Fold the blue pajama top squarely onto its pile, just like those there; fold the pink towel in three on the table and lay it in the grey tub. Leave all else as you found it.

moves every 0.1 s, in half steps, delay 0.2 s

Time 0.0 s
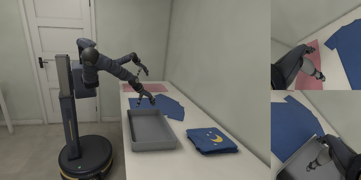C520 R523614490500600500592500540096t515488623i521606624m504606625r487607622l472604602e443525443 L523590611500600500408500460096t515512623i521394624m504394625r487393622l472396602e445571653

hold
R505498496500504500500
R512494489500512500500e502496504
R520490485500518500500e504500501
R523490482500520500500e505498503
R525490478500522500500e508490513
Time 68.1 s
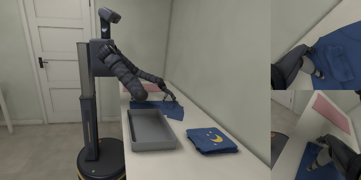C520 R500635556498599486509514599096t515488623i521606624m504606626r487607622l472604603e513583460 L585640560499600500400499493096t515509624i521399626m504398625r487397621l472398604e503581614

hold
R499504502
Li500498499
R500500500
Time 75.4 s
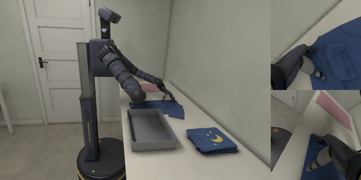C520 R501638538499599486509514599096t515488623i521606624m504606626r487607622l472604603e508577442 L584642565500600500401500490096t515509624i521398625m504398626r487397621l472398604e501581618

R501502484
R501502484
R501502484
R501500484
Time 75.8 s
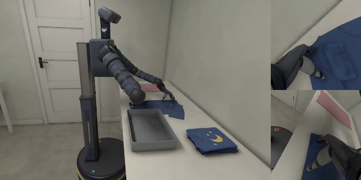C520 R501639535499599486509514599096t515488623i521606624m504606626r487607622l472604603e506575438 L584642565500600500401500490096t515509624i521398625m504398625r487397621l472398604e501581618

R500500486 Lm500500501
R501502488
R501502488
R501500491
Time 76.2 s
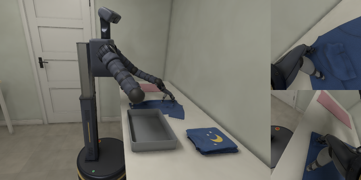C520 R502639531499599486509514599096t515488623i521606624m504606626r487607622l472604603e505574435 L584642565500600500401500490096t515509624i521398625m504397625r487397621l472398604e501581618

hold
hold
hold
hold
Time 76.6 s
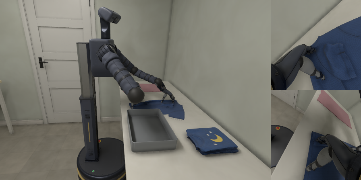C520 R502639530499599486509514599096t515488623i521606624m504606626r487607622l472604603e505573434 L584642565500600500401500490096t515509624i521398625m504397625r487397621l472398604e501581618

hold
hold
hold
hold
hold
Lt500499500
Lm501500500
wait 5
Lm499500501
hold
Li500501500
R500492503 Li500501501
R499474509 Li500500501
R499464512
R503464509501504498500 Li500499500m500500499
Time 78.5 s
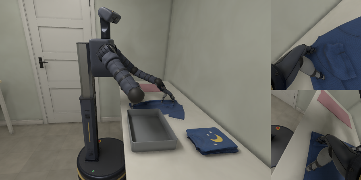C520 R502637530499599486509514599096t515488623i521606624m504606626r487607622l472604603e505573435 L584642565500600500401500490096t515508624i521398625m504397626r487397621l472398604e501581618

R513468506503508500500e510486500
R526472501503512500500
R538474498503512500500 Lt500501500
R551476497503514500500 Lm500501500
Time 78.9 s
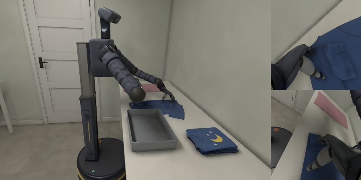C520 R503630532499599487513513598096t515488623i521606624m504606626r487607622l472604603e507570435 L584642566500600500401500490096t515508624i521398625m504397625r487397621l472398604e501581618

R562476495503516500500
R572478494503516500500 Lt500499500
R581480493503516500500
R585484491504516498500 Lm500500501
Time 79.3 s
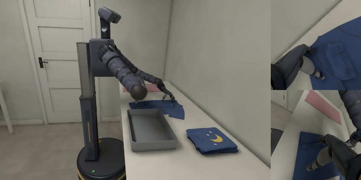C520 R515625531498599489523511597096t515488623i521606624m504606626r487607622l472604603e509566433 L584642566500600500401500490096t515509624i521398625m504398625r487397621l472398604e501581618

R586488489506516499500
R583492490506518499500
R578496489503516500500
R577500488501514498500 Li500499499
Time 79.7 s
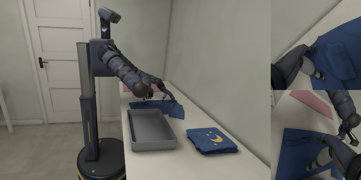C520 R533622529497600493535508593096t515488623i521606624m504606626r487607622l472604603e511563432 L584642565500600500401500490096t515509624i521398625m504397625r487397621l472398604e501581618

R578504486502514497500
R579508482504514498500e511490505
R580508480504514498500
R583510480502512497500 Li500496498
